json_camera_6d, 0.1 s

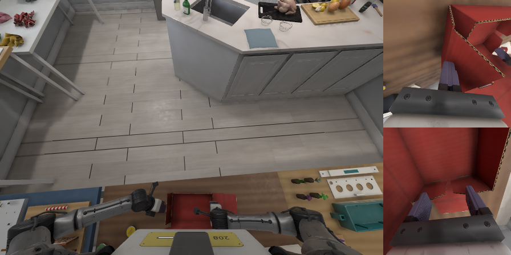R 122 470 716, 0 37 93, 2 -93 37, 74. L -160 448 706, 49 62 61, 85 -18 -50, 0. Base. Head 0 69. Camera 924, 0 -36 -93
{"right": {"position": [0.122, 0.470, 0.716], "rotation": [-1.000, -0.023, 0.004, 0.023, -0.931, 0.365], "gripper": 0.074}, "left": {"position": [-0.160, 0.448, 0.706], "rotation": [0.197, -0.765, 0.613, 0.849, -0.179, -0.497], "gripper": 0.000}, "base": [0.000, 0.000, 0.000], "head": [0.002, 1.199]}

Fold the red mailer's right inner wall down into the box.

{"right": {"position": [0.122, 0.471, 0.721], "rotation": [-1.000, -0.024, 0.007, 0.024, -0.931, 0.365], "gripper": 0.074}, "left": {"position": [-0.139, 0.446, 0.697], "rotation": [0.154, -0.792, 0.591, 0.882, -0.159, -0.443], "gripper": 0.000}, "base": [0.000, 0.000, 0.000], "head": [0.003, 1.198]}
